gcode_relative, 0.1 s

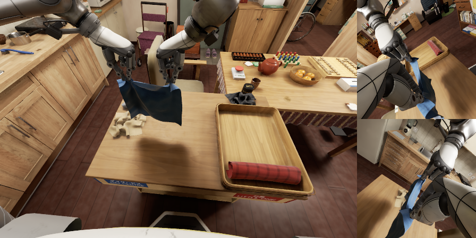R 537 58 349, 0 1 -100, 9 100 1, 0, tips 18 47 134, 17 62 136, 7 48 67, -11 46 60. L 538 209 349, -1 0 -100, -7 100 0, 0, tips 17 -40 135, 18 -55 135, 7 -48 68, -11 -47 60. Base. Camera 132 7 638, 63 4 -78, 7 -100 0

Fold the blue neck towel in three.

T1 G91 G1 X3.8 Y-3.6 Z1.2 A0.0 B0.0 C0.0 S0.2
T2 G91 G1 X2.8 Y-3.3 Z0.8 A0.0 B0.0 C0.0 S0.4
